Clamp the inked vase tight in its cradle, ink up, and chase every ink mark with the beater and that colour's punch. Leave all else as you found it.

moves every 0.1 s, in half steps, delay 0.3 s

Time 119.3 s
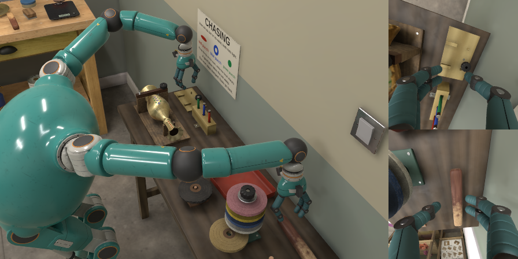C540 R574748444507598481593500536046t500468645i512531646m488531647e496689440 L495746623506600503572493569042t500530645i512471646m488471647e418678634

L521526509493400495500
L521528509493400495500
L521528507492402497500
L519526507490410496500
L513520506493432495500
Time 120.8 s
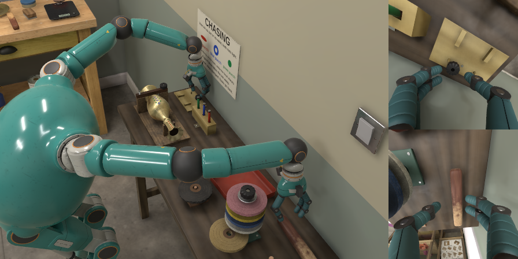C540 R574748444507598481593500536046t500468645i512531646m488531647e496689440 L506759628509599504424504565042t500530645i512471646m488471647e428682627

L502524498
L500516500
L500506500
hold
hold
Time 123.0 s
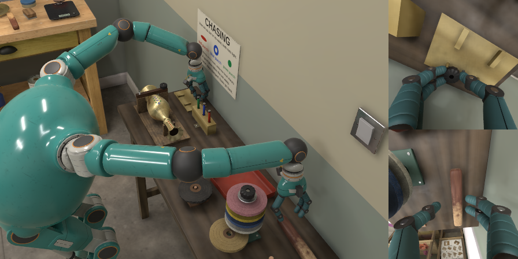C540 R574748444507598481593500536046t500468645i512531646m488531647e496689440 L506766628509599504424504565022t500519645i512479646m488480646e429685627

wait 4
L500492500
L498480500
L490460496500502498500
L481440493500504498500
L466424486500506500500
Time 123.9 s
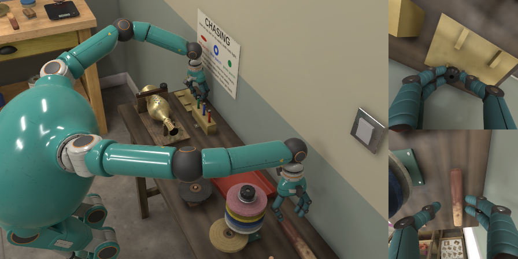C540 R574748444507598481593500536046t500468645i512531646m488531647e496689440 L506765628509599504424504565022t500519645i512479646m488480647e429684627

L451418480500508502500
L437418476500510500500
L427422474500510500500t500478490i500519493m500520492
L420432471500512502500t500475488i500521492m500523491
L414440468500512502500t500472485i500523490m500525489
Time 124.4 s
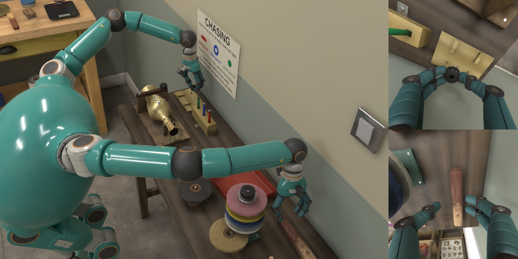C540 R574748444507598481593500536046t500468645i512531646m488531647e496689440 L499749625510599504427505568022t500519645i512479646m488480647e421674630

L408452465500512502500t500471485i500524490m500526489
L404462464500512502500e426502533
L404480464500512502500e431520538
L406498467500512500500e435530536
L414516468500512500500e445530528
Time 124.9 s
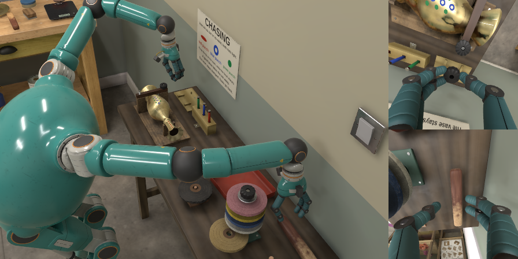C540 R574748444507598481593500536046t500468645i512531646m488531647e496689440 L477731616511599503435505576022t500519645i512480646m488480646e400664637

L426528472500512502500e454522519
L447530479500508502500
L469524489500506502500t500473487i500522491m500524490
L486514496t500479491i500517494m500519493
hold
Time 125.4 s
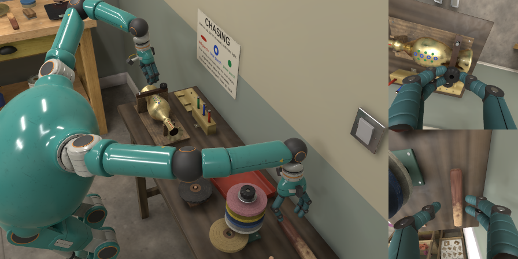C540 R574748444507598481593500536046t500468645i512531646m488531647e496689440 L453732607511599502444505583022t500519645i512480646m488480646e383670645

hold
Lt500479491
hold
hold
L489502492
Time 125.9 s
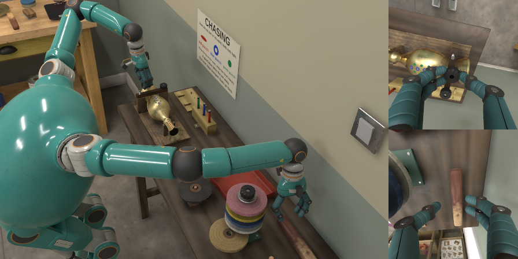C540 R574748444507598481593500536046t500468645i512531646m488531647e496689440 L449735605510599501446504584022t500519645i512480646m488480646e381671646

L478504484
L473502481
L475502482
L484500489
L495500495
hold
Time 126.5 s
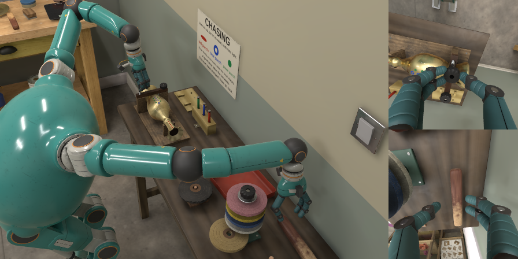C540 R574748444507598481593500536046t500468645i512531646m488531647e496689440 L445735603510599501446504584022t500519645i512480646m488480646e379672646

hold
hold
L500502502
L500504500
L500508500
L500510500
